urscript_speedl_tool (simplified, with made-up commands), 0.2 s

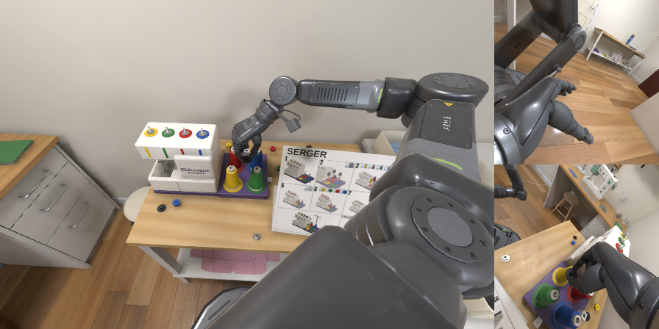R 1 448 414, -1 100 0, -96 -1 -28, 6, tips 15 32 124, 16 60 125, 7 45 63, -10 43 56, -22 42 51. L -219 879 -345, 12 47 -88, -99 3 -12, 96, tips 15 12 123, 21 -106 124, 4 -106 125, -13 -107 122, -28 -104 102. Base. Head -37 49. Camera 1419, 1 76 65, 100 -1 0

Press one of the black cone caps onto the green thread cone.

right: speedl(in_tool([-0.013, -0.145, 0.114, 0.00, 0.00, 0.08]), a=5)
right: rq_move(255)
right: set_thumb([0.000, 0.000, 0.000])
right: set_index([0.000, 0.000, 0.000])
right: set_middle([0.000, 0.000, 0.000])
right: set_ring([0.000, 0.000, 0.000])
right: set_little([0.000, 0.000, 0.000])
left: speedl(in_tool([0.001, -0.002, 0.000, 0.00, 0.00, 0.00]), a=5)
left: rq_move(0)
left: set_thumb([0.000, 0.000, 0.000])
left: set_index([0.000, 0.000, 0.000])
left: set_middle([0.000, 0.000, 0.000])
left: set_ring([0.000, 0.000, 0.000])
left: set_little([0.000, 0.000, 0.000])
set_base([0.000, 0.000, 0.00])
set_head([0.00, 0.00])
